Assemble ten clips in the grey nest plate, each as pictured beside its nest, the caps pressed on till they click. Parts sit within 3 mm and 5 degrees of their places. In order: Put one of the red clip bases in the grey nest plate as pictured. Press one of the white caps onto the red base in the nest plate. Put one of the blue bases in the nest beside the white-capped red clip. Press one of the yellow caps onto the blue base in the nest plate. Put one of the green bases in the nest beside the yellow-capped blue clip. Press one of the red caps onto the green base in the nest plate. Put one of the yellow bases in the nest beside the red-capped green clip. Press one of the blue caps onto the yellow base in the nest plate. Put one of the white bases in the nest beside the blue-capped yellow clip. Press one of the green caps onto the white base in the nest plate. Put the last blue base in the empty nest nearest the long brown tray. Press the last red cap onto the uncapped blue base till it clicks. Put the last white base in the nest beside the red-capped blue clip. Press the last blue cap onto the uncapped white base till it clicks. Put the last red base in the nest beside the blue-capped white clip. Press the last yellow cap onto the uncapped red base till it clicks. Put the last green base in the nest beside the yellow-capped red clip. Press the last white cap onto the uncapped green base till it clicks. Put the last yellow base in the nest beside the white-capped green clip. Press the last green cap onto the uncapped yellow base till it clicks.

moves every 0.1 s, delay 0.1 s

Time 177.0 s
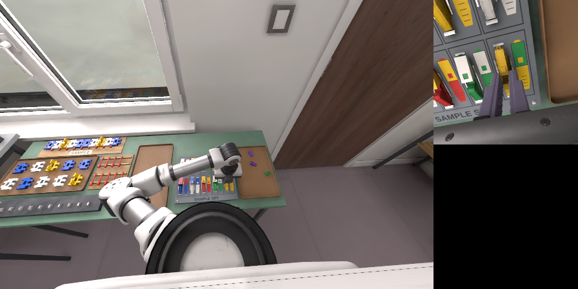C553 R513673323501600499600499507011e430616287

hold
hold
R500504500500500500518
hold
hold
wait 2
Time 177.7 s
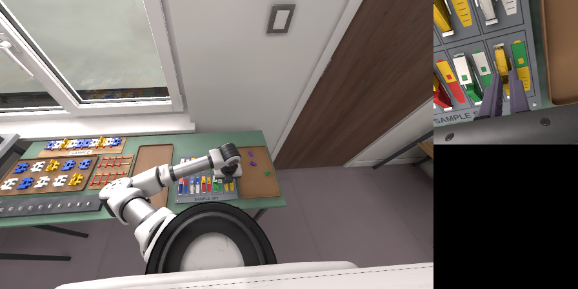C553 R513674323501600499600499507022e430616287

hold
hold
R500499500
R500494500
R500485500
R504480501499502500500
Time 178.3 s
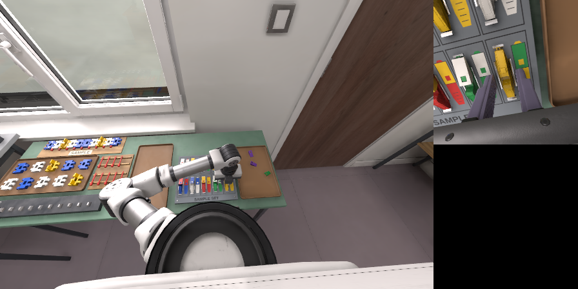C553 R513673323501600499600499507028e430615287

R511482503499506500500
R524488506499514500500
R540494510498524500500e531498542
R551498513497531501500e543498551
R555500514497533501500
